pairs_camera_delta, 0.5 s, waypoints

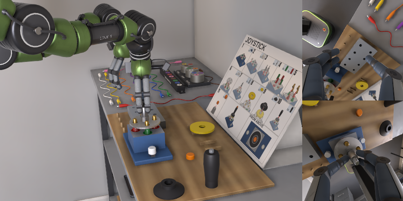R -21 20 1188, 6 100 7, 1 7 -100, 16, tips 0 -17 144, 12 16 146, -12 16 146. L -83 -64 1400, 0 94 33, 73 -23 65, 63, tips 0 41 145, 12 -39 147, -12 -40 147. Base. Camera 601, -6 -93 -37

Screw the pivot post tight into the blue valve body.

R: position x=-3 y=+1 z=-2 rotation rx=-4.0 ry=-66.8 rz=-26.2 grip=-1 thumb thumb_x=+0 thumb_y=+0 thumb_z=+0 index index_x=+0 index_y=-1 index_z=+0 middle middle_x=+0 middle_y=+0 middle_z=+0 | L: position x=+0 y=+0 z=+0 grip=+1 index index_x=+0 index_y=+1 index_z=+0 middle middle_x=+0 middle_y=+0 middle_z=+0 | base forward=+0 left=+0 turn_left=+0.0
